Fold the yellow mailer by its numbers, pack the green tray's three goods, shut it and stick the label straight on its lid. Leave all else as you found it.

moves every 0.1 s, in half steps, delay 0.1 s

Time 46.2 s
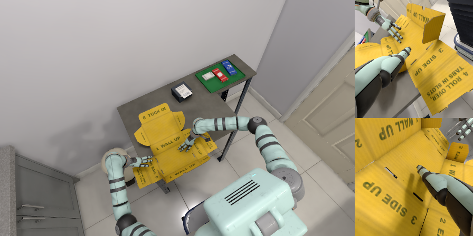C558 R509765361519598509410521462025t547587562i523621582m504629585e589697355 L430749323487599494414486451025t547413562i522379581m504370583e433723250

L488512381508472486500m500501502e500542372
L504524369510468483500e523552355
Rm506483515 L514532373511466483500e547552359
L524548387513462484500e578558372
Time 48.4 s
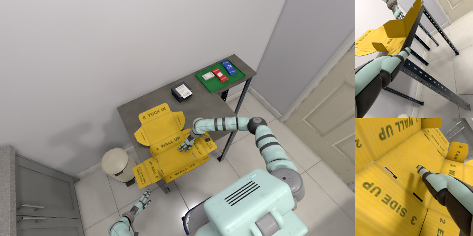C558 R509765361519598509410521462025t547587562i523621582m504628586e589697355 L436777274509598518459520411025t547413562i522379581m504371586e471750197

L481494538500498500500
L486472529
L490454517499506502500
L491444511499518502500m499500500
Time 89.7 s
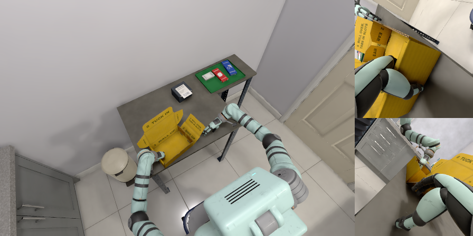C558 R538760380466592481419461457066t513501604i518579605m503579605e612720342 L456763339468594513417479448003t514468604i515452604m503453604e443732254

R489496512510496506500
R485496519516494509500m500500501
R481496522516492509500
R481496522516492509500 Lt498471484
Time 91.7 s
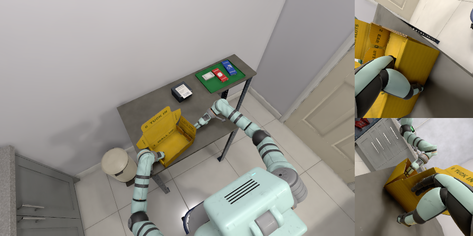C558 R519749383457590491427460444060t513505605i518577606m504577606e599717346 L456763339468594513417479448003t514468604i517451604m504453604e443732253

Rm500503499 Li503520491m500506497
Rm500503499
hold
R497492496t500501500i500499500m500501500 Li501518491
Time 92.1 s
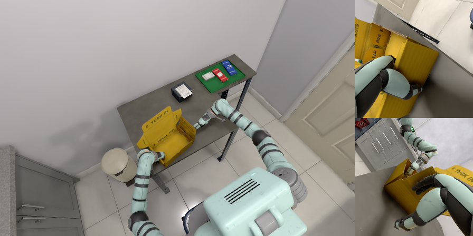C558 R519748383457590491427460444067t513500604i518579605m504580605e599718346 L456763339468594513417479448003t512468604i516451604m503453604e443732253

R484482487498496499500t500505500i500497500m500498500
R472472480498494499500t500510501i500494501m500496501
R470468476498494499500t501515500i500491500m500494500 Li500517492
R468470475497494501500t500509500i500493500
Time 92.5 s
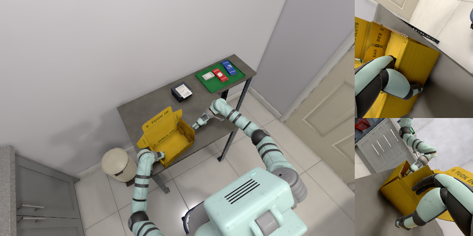C558 R516746381458590489428460443061t513504605i518577605m504577605e598717347 L456763339468594513417479448003t513468604i517452604m503453604e443732253

R463484472496496503500t500495500i500502500m499500500
R457498471495498504500m500503500 Li503520491
R455508470497498505500t500492500
R454516472497500505500t500496499i500507499
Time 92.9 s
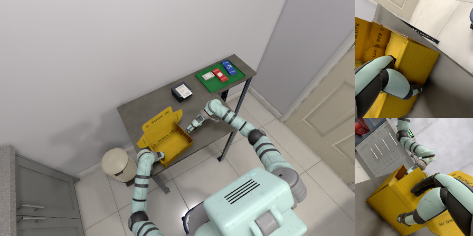C558 R508743375457589486431457442053t513507605i518570606m503574605e593717347 L455763339468594512417479448003t512468604i514452604m503453604e443732253

R456524476499500502500i500508499m500501500 Lt497471484i501518492m500505498
R462528481506502494500i500506499m500499500e470502497
R471528491515504481500e479490504
R480526498520506472500t500502500i500499500m500499500e479482509
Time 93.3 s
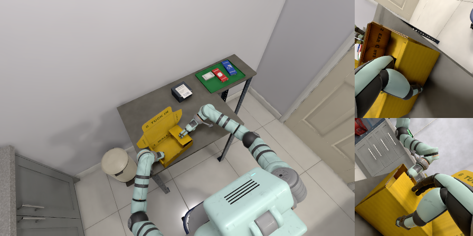C558 R498748370457589486431457442061t513503604i518577605m504576605e586719345 L455763339468594513417479448003t512468604i515451604m503453604e443732253

R487526502520506472500t500507500i500495500m500499500
R491526504519506474500t500511500i500492501m500497500
R494524506515504481500t500511500i500492501m500496500
R497522505511502488500t500505500i499496500m500498500
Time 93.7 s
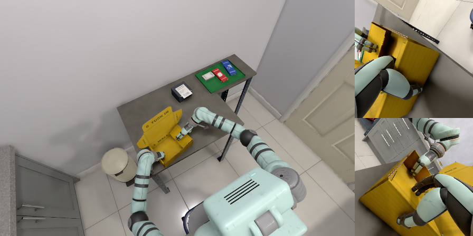C558 R495754371476597500422481440055t513507604i518574605m504575605e582715347 L455763339468594513417479448003t512468604i515451604m503453604e443732253

R499520506507502492500t500506500i499494500m500497500
R501518507503502495500t500506500m500497500
R501514507503502495500t500506500i500495500m500496500
R502512505505500496500t500506500i500495500m500496500
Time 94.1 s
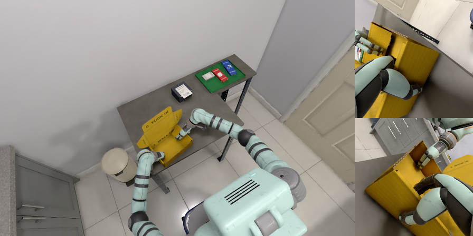C558 R495759373483598506420490440046t513512604i518569605m504571605e580715347 L455763339468594512417479448003t512468604i515451604m503453604e443732253

R500508504505500496500i500495500
R500508504505502496500t500507499i500494499m500496499
R502508505506502494500t500508499i500494500m500496500
R502506505t500509498i500493499m500496499
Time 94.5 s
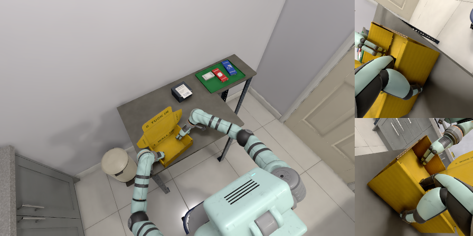C558 R495762375486599509420494441038t513516604i518566605m504567605e578714347 L455763339468594513417479448003t512468604i515451604m503453604e443732253

R501502503502500497500t500509498i500493499m500496500
Rt500510498i499492499m500496500
Rt500510498i499493499m500496500
Rt500510498i499493499m500496500
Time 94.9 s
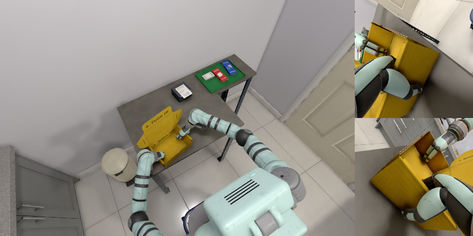C558 R495763376489599511419498441029t513521603i518561605m504563604e577714347 L455763339468594512417479448003t512468604i515451604m503453604e443732253

R501498498500500504500t501513497i500492498m500496499
R504498505496502516500t501514497i500492498
R507498513493502526500t501516496i500490498m500496499
R509498517495502529500t501515496i499489498m500495499
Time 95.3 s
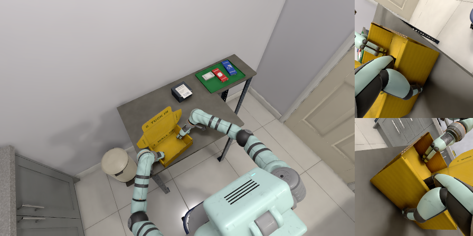C558 R495763376484598510419493441024t513523603i518559605m504560605e578715346 L455763339468594512417479448003t512468604i515451604m503453604e443732253

R508498514494502527500t502515496i499488497m500493498 Lt496471483i501519490m501504498
R507498508497502514500i499485496m500490497
R503496502500502504500i499484495
Rt502513496i499483495m500489496 Lt495472484i499516493m500505498
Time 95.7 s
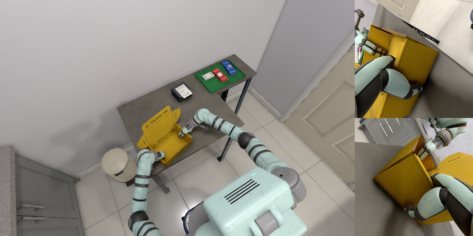C558 R496763379468595506421477443020t512528602i518560605m504562605e581719344 L456763339468594513417479448003t512467603i517450604m503452605e443732254

Rt502514495m500490496
Rt503515495i499485496m500490497 Li497515494
Rt503517494i500486495
Rt503518493i500486495m500491497
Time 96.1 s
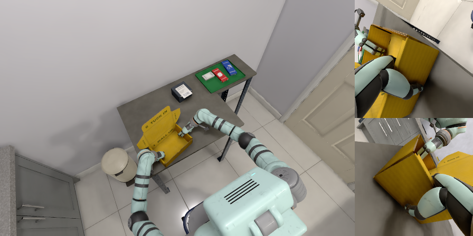C558 R496763379468595506421477443012t513530602i517553604m504556604e581719344 L456763339468594513418479447003t514468604i520450604m503453604e443732254

R503496499497500505500t503520492i500485494m500491497 Li499519492
R503496499491500511500t503521491i499485494m500491497
R503496499489500517500t503521491m500491497 Li499518492
R504496500489500517500t503522490i498485494m500490496 Lt493471483i495512495m501503498
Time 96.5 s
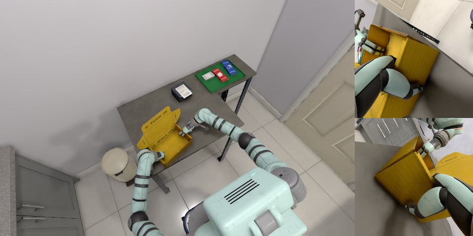C558 R496763379465594504422473444005t513533602i519549604m504552604e581720344 L456763339468594513418479447003t515468604i522451604m503453604e443732253

R504496500491500511500t503524489 Li494510496m501502499
Rt504526487 Li495512496
Rt505527486i499486493 Li498516493m500504498
Rt505528485i499485493m501491496
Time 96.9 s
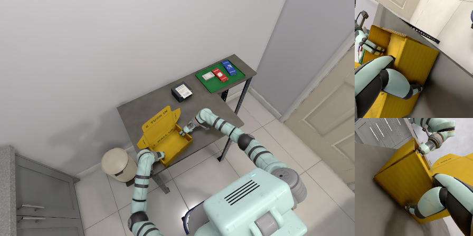C558 R496763379460591500423466446005t512531603i518547604m503550604e580721343 L456762339468594513418479447004t513467603i519450604m503452604e443732254

R504496500496498507500t505529484i499485492m501491495
hold
Li497515494
R503496499499498502500
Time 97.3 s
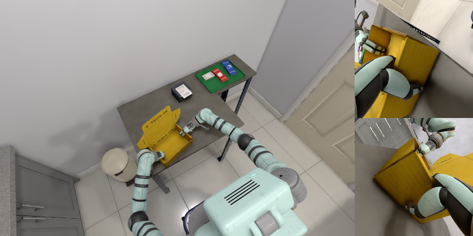C558 R496763379460592500423466446004t512532603i519547603m504550604e580721343 L456762339468594513418479447003t514468603i520450604m503453604e443732254

R503496499505498496500
R501496498508498493500
R502496497509498491500i497484491m499489494
R500496496506498494500
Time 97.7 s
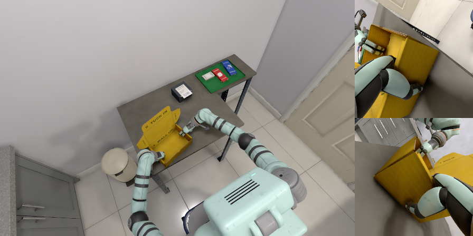C558 R496763379463593503422471444004t513533602i520548604m505551604e581720344 L456763339468594512418479447003t513467603i520450604m503453604e443732254

Rt504522489i498485493m500489495
R501496498500500500500t504519491i501486494m501491495 Li497516493
Rt505522489i501484493m501489495
Rt504524487i498483492
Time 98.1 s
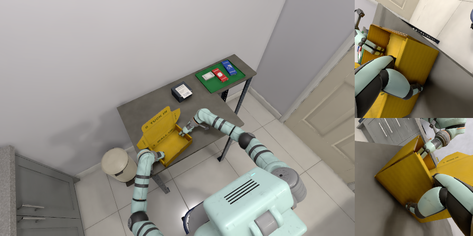C558 R496763379467594506421477443004t513533602i519548604m504551604e581719344 L455763339468594512418479447003t513467603i519450604m503452604e443732253

Rt503518492i497488495m500492496 Li499519492
Rt502517493i496489495
R501500498t503513495i501491496m500493497
R501504498t503512495
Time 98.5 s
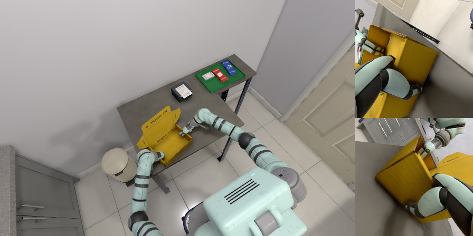C558 R496763379467594506421477443005t513533603i517549604m504551604e581719344 L455763339468594512418479448004t512467603i517450604m503452604e443732253

R501508498t502507498i500495498m500495498
R501512498
R501516498t502508498
R501520498t502508498
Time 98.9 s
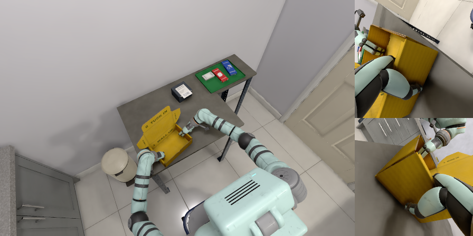C558 R496763379467594506421476443005t513532603i517549604m503551604e581719344 L456763339468594513418479447004t512467603i517450604m503452604e443732254

R501522498t502509497i500495499m500497500
Rt502508497i500496499m500498500
hold
hold
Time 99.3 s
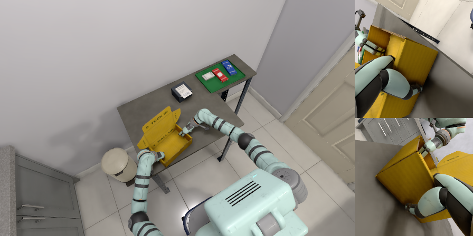C558 R496764379467594506421476443006t512532603i518549604m503552605e580719344 L456763339468594513418479447004t512467603i517450604m503452604e443732254

R501516498t502507498 L500496500
R502498497t502509497i500494498m500497499 L501486498t494476487i500516493m501503499
R501480498500502500500t502510497 L499474502t495479489i500514495m501502500
R504476509499510502500t502511496i499493497m500495498 L491476525500510500500t495481491i500512496m501501500
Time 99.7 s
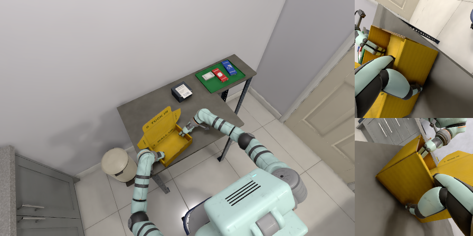C558 R496763379468594506421477443006t512532603i518549604m503552605e581719344 L456762339468594512418479447004t512467603i518450604m503452604e443732254

R509480521501518503500t501506498i499495498m500496498 L487486548500520500500t495483492i499510497
R512490527502522501500i499496499 L485492560499524502500t495484493m500501500
R509494528500522500500 L483494564499524502500i499509497
R509496528500524500500t502507498m501497499 L482496565502524501500t495485493
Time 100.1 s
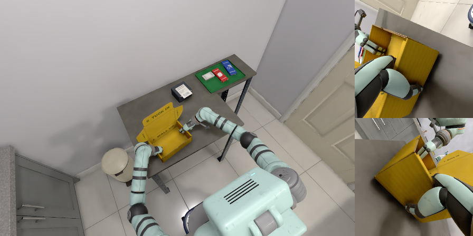C558 R497760384468594509415476453006t512532603i517549604m503552605e584719345 L453759349470594516412479457005t513468604i518450605m504452605e443726263

R509498525502522501500 L484500562502524501500
R506508515502512501500 L491508536t495486494m500501500
R503518502500504500500 L500516509501506503500
R500512496 L499512497
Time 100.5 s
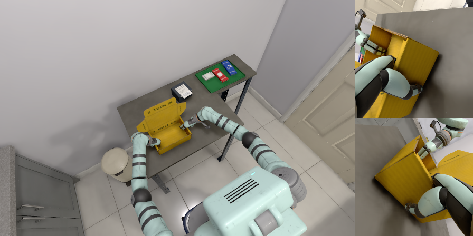C558 R499761389469594514410476465006t512532603i517550605m504552605e586720345 L449760361473594520407479470005t512468604i518450605m503451605e448717276

Rt501507498i500494498m500496499 L500502496
Rt501508498
Rt501508497
Rt501506498i500496499m500497499 Lt497489496i500506498m500500499
Rt500502499i500499499m500499499 Lt499496499i500502500m500500499
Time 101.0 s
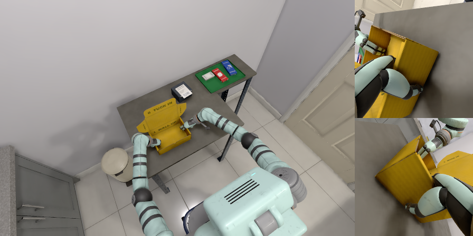C558 R499763389470594514409476466006t512532603i518549605m504552605e585720344 L449762361472594520407479471005t512468604i518450605m503451605e449718276

Rt500499500i500501500m500501500 L501498498500500500500t500501500i500499500m500499500
Rt500498500i500501500m500502500 Li500499500m500499501
Rt500498500i500502500m500502500 Lt499502500i500498500m500498501
Rt500498500i500502500m500502500 Lt499502500i500498500m500497500
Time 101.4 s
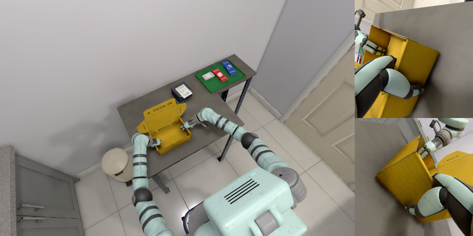C558 R499763389470594514409476466009t512531603i518551605m504553605e585720344 L449762361472594520407479471008t513470604i518448605m503450605e449717276

Rm500501500 Lt499503500i500497500m500496500
Li500497500
Rt501497501 Li500498500
Rt501496501i500501501 Lt500502500i500499500m500498500
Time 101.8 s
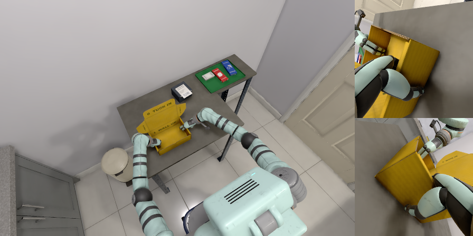C558 R499763389470594514409476466012t512529603i518552605m504555605e585720344 L449762361472594520407479471013t512472604i518446605m503447606e449717276

R501492498t501494501i500504501m500502500e500492504 L502490497t500504500m500498500
R502460497t500493501i500506501m500504500 L502460497t501507500i500497500m500495499
R503426495t500494500i500505500 L501428494
R504410493 L502412492m500497500
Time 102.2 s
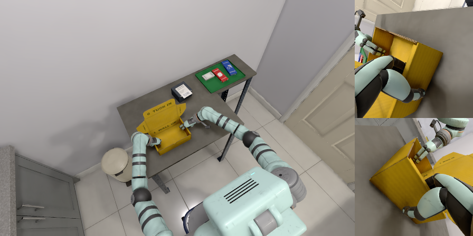C558 R499758389470594514409476466022t513523605i518557606m504557605e587719346 L449757361472594520407479471022t512478604i518443605m503443605e448717276

R507412488 L507412488t500502500i500498500m500498500
R519426465495500497500t500494500i500506500m500505500 L517426466499492490500t500507500i500493500m500493500
R535442437490500492500t500489500i500511500m500511500 L530442439496484482500t500512500i500488500m500488500e475516463
R549460415490500490500t500487500i500512500m500512500 L540462417494478474500t500512500i500488500m500488500
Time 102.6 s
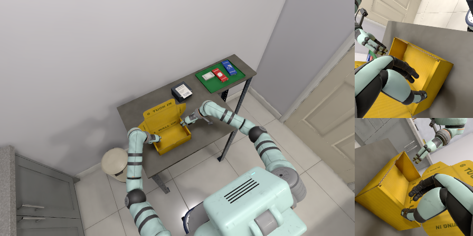C558 R501742386471595513409477466028t512520604i518560606m504560605e594712349 L451741358474595520407481469029t513481604i518440605m503440605e442713274

R556472403486498488500 L547476403492476468500
R558480400484498487500 L548482396493474467500
R559480398484498487500 L549482395492474466500t500502500
R559480398483498489500 L551484396492474466500e484538413
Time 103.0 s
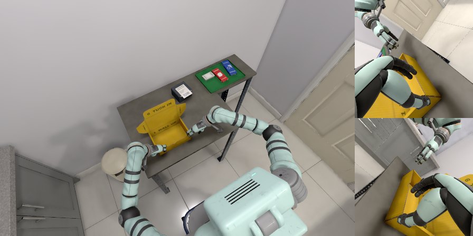C558 R513736366479598505407482468051t512507604i518571606m504571605e610708349 L461735338491599513412498453051t513492604i518428605m503428605e435721258

R556482408485498489500 L546486404493476467500e494538416
R535488442490498492500 L529490440496486479500e497522448
L510496478
L501500498497498496500
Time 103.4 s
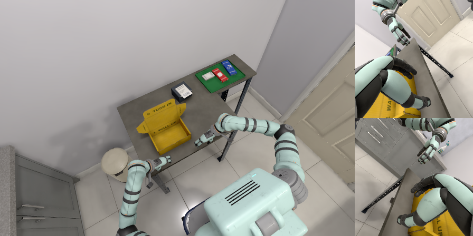C558 R524732347487599496406486469052t512507604i518571606m504571605e622704347 L471732318510599509422513439053t513494604i518428605m503428605e433728242

hold
hold
hold
hold
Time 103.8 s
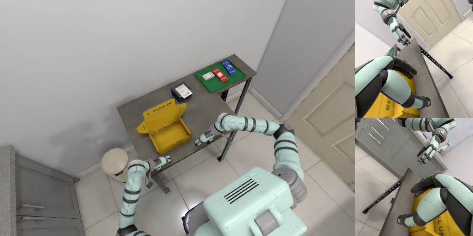C558 R524732347487599495406486468052t512507604i518571606m504571605e621704347 L471732319511599508423514438053t513494604i518428605m503428605e433728241

R502496497 L502496497
L502496497
hold
hold
hold
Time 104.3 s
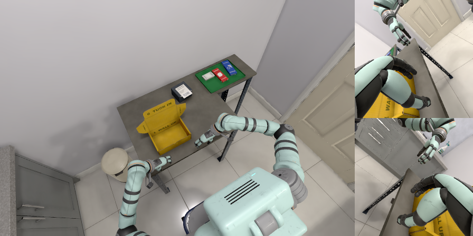C558 R524732347487599495406486468052t512507604i518571606m504571605e622704347 L471732318511599508423514438053t513494604i518428605m503428605e433728241

B500497500
B501492501
B502486502
B503479503
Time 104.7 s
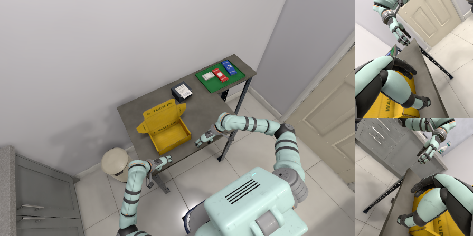C558 R525732348487599496406486468052t512507604i518571606m504571605e623704348 L472732319511599509423514438053t513494604i518428605m503428605e434728242

B504473503
B505469503
R504498500 B505464504
B506458505
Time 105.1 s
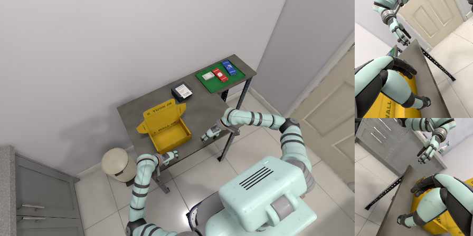C558 R533732355487599495407486467052t512507604i518571606m504571605e631704355 L481732325511599509423514437053t513494604i518428605m503428605e443728248

B506453505
B507449506
B508445506
B509441507
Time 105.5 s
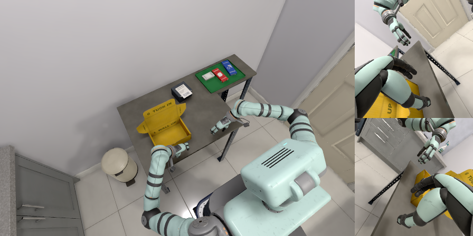C558 R550732368487599495407486465052t512507604i518571606m504571605e645704369 L498732338511599509425514436053t513494604i518428605m503428605e459728258

B509438507
B509436507
B509433508
B510431508
